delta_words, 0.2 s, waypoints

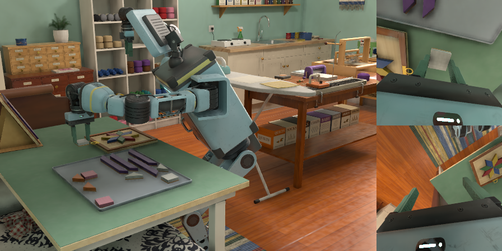R -328 259 2296, 0 100 0, 29 0 -96, 110. L -463 551 1686, 0 100 -1, -81 -1 -58, 47. Base. Camera 1455, 0 28 96, 100 1 0

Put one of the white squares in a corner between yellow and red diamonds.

R right 0 L right 11 away 62 tipaway 0 close 3 B500500500
